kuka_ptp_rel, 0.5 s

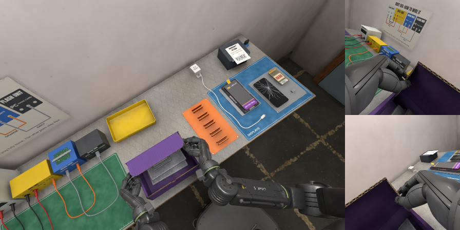R joints -2 4 -41 114 -58 -70 134, 483 -49 173, 84 35 -41, 38 -92 0, 3, tips 14 31 104, 18 48 107, 3 46 106, -10 39 101, -23 40 92. L joints 10 44 -41 118 -22 -47 141, 525 156 173, 64 -65 -41, -71 -70 0, 4, tips 17 -32 104, 19 -50 107, 3 -48 107, -11 -39 102, -23 -40 92. Torso joints 832. Base. Camera 341 44 808, 37 -20 -91, -67 -73 -11

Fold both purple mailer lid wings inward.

R: PTP_REL {A1 -4.11, A2 0.72, A3 -2.05, A4 0.52, A5 -4.26, A6 0.39, A7 3.43}
R: GRIP(0.0)
L: PTP_REL {A1 -5.61, A2 2.33, A3 0.65, A4 2.36, A5 -5.20, A6 1.05, A7 3.94}
L: GRIP(0.1)
L: SET_thumb({thumb_x 1.5, thumb_y 0.0, thumb_z -0.3})
